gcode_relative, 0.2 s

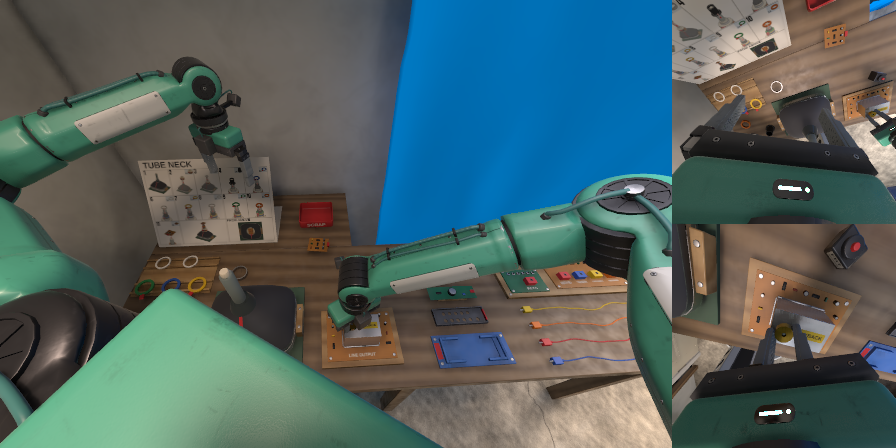R 365 119 98, 0 0 -100, 84 -54 0, 25. L 468 512 351, 0 0 -100, 0 -100 0, 110. Base. Camera 126 40 728, 60 31 -73, 46 -89 0

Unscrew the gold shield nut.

T1 G91 G1 X-0.4 Y0.8 Z0.1 A0.0 B0.0 C16.6 S0.0
